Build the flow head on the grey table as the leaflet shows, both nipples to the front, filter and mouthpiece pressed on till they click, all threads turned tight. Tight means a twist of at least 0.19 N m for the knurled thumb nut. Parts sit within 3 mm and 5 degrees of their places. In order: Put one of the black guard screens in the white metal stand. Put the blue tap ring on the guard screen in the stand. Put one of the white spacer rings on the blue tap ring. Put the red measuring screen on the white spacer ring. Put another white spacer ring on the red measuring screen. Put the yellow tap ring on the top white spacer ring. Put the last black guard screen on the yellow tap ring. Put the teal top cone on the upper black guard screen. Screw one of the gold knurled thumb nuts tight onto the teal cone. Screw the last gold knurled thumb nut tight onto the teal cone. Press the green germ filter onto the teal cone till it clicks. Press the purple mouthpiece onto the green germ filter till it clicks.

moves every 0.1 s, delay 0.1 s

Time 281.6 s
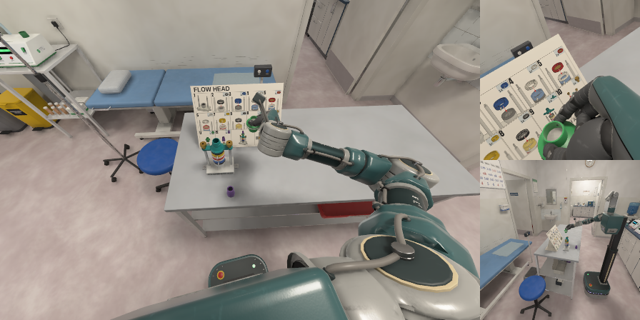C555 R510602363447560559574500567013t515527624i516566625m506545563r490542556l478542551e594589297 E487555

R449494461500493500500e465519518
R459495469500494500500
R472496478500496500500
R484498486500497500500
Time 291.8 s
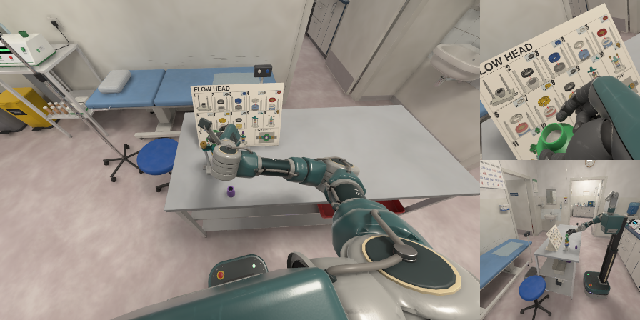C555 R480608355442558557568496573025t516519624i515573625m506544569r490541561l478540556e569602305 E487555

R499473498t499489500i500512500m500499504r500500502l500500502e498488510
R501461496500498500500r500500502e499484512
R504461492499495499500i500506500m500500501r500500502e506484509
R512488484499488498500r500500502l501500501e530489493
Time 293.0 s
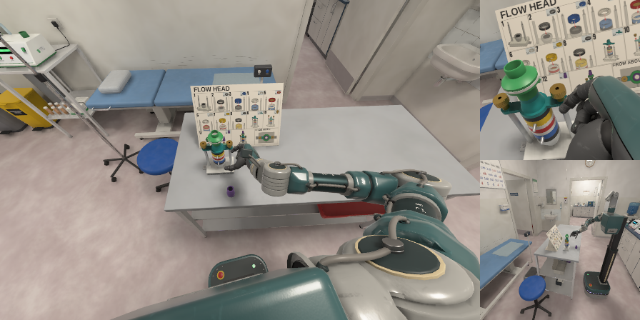C555 R495626333426566515518498598041t515508624i515586625m506543574r490540566l478539560e607586283 E487555

R517549475499481496500
R513538480499485497500
R509525486499490498500
R505514492500494499500
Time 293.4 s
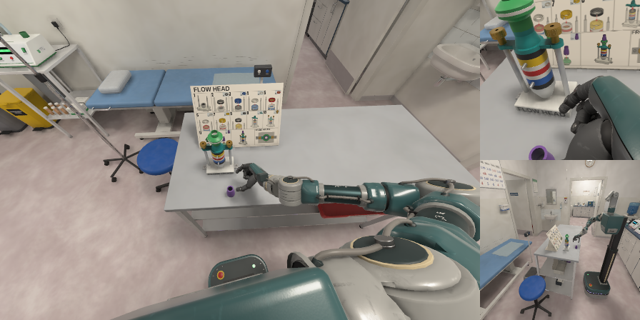C555 R501644323428569495493500600041t515508624i515586625m506543574r490540566l478539560e611583277 E487555

R502508495500497499500
hold
hold
hold
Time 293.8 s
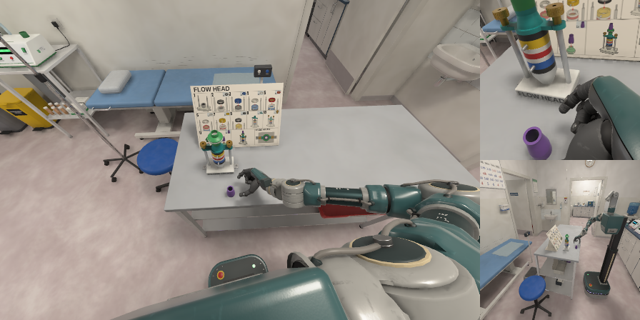C555 R502647321429570492490500599041t515508624i515586625m506543574r490540566l478539560e611583277 E487555

R494504499t500506500i500495500
R489509498t500510500
R485512497t500505500i500495500
R484512497t500503500i500495500
R484511498t500502500i500495500e490513506
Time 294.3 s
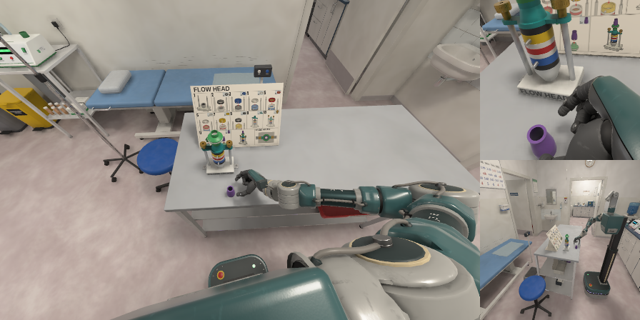C555 R498651321429570492490500599032t515515624i515580625m506543574r490540566l478539560e608590278 E487555

R486509498t500503500
R489506498t501505500i501495500
R493504498t500501500i500499500
R496502498t500506499i500493499l501500499
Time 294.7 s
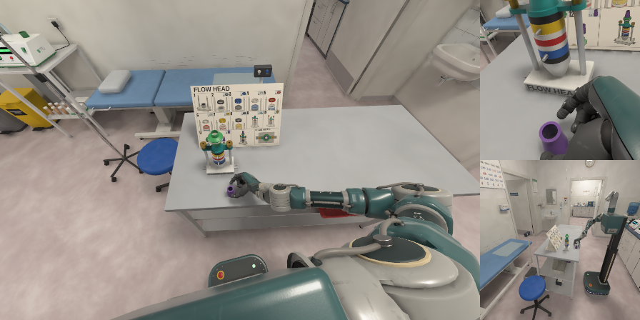C555 R493655320429570492490500599025t515519624i515575625m506543574r490540566l478539560e604594280 E487555

Rt500499500i500501500l501500500
Ri500502500
hold
Rt500502500i500497500
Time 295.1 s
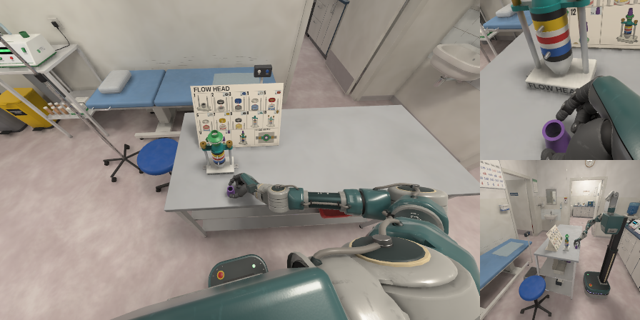C555 R492655320429570492490500599025t515519624i515575625m506543574r490540566l479539560e604594280 E487555

R499500500t500509500i500491500
R499501500t500512500i500489500
Rt500511500i500489500
Rt500502500i500497500
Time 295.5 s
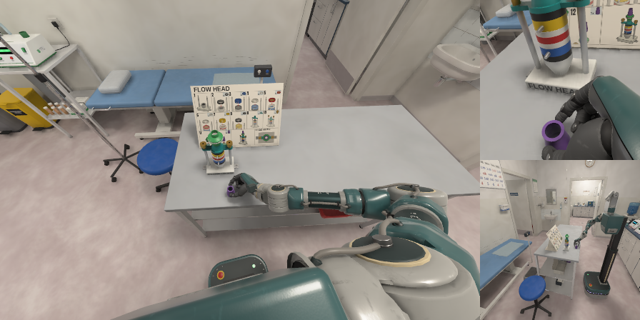C555 R492656321429570492490500599013t515527624i515567626m506543574r490540566l479539560e604594280 E487555

Rt500503498i500495498m500500499r500500499l500501499
Rt501508497i502491497m500500497r500500497l500500498
R499498498t501512497i502489497l501500497
R499486498m500500497r500500497l501500497
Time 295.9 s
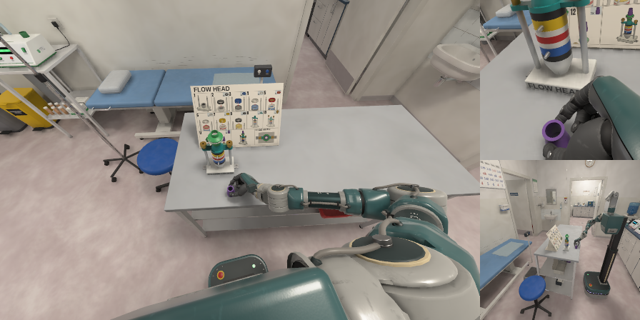C555 R492656321429570492490500599012t515527624i516565625m506544572r490540564l479539558e604594280 E487555

R499471499t501512497i501489497m500500497r500500497
R500458501i501488497m500500497r500500497l500500498
R500452504500501500500m500500497r500500497l500500498e509473510
R499448512500503500500e507473512
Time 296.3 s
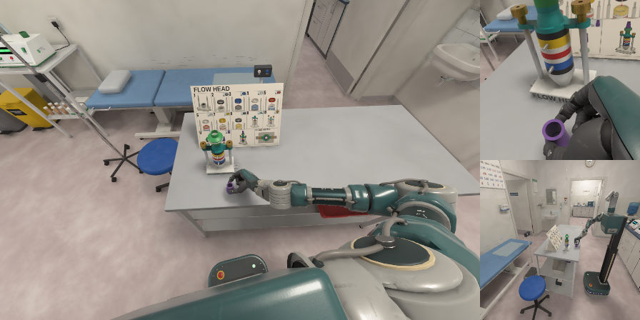C555 R493643321429570493490500599011t515528624i515565625m507544568r490540561l479539555e607586283 E487555

R498448520500505500500m500500497r500501497l500501498e503476513
R498448529500508500500e500479514
R499450534500510500500m500500497r500501498l500501498e497481516
R499451538500510500500
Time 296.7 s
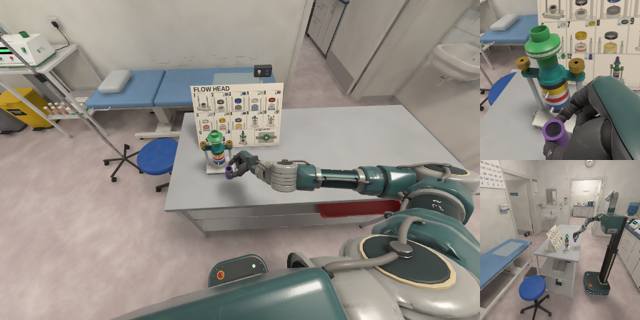C555 R492622331428570499499500600011t515528624i515565625m507544565r490541558l479540553e607578289 E487555

R499451538500510500500
R499451538501511500500m500501499r500501499l500501499
R498454535501511500500
R498464527500508500500
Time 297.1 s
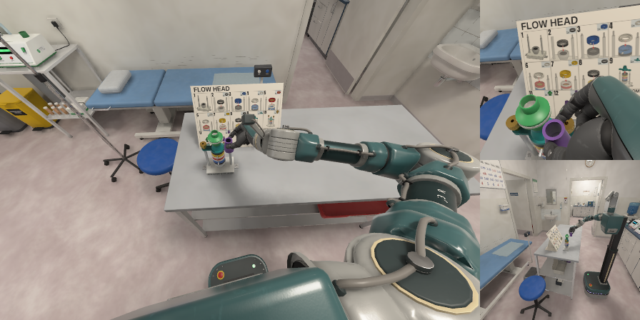C555 R493602348429569510514500599012t515528624i515565625m507544563r490541557l478541551e602573297 E487555

R499475518500505500500r499501499
R500486510500503500500e496492506
R499492505501502500500
hold
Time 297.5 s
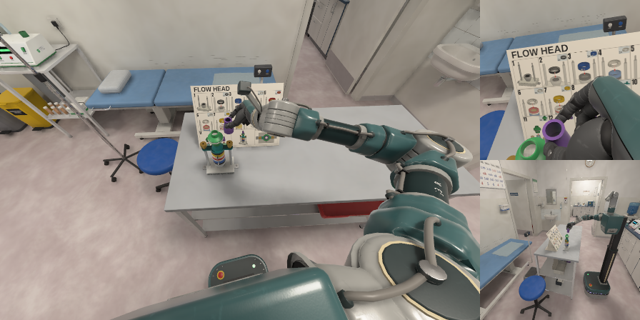C555 R493592355430569515521500598012t515528624i515565625m507545563r490542556l478541551e600570300 E487555

hold
hold
R490500498
R481500497
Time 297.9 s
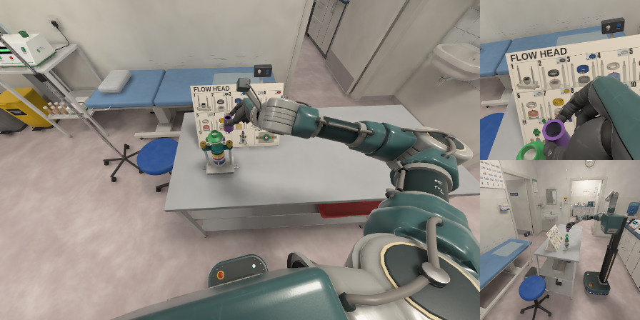C555 R492592356430569516522500598012t515528624i515565625m507545563r490542556l478541551e599570301 E487555

R475500497
R476500497
R480501496
R485502497
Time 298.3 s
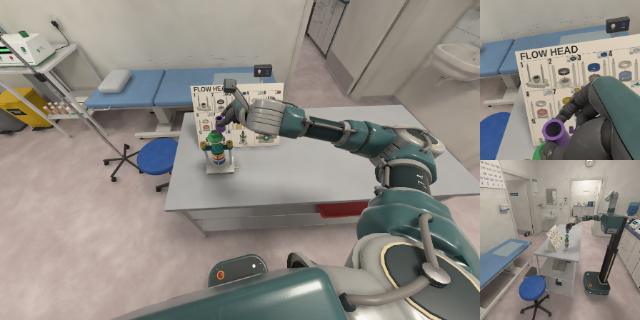C555 R483592355430569515521500598012t515528624i515565625m507545563r490542556l478541551e591574307 E487555

R490502497
R494501498
hold
R498500499
